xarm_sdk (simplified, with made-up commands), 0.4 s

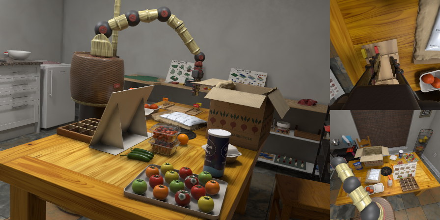R 587 478 943, 0 -2 -100, -1 -100 2, 30. Base. Camera 1622 -1582 1302, -52 83 -22, 83 55 11
arm.set_servo_cartesian([586.8, 478.3, 942.9, 179.1, 0.1, -0.3])
arm.set_gripper_position(193)
base.move(0.0, 0.0, 0.0)

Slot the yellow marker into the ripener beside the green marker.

arm.set_servo_cartesian([588.9, 565.9, 911.7, 179.8, 0.2, 7.5])
base.move(0.0, 0.2, 0.0)
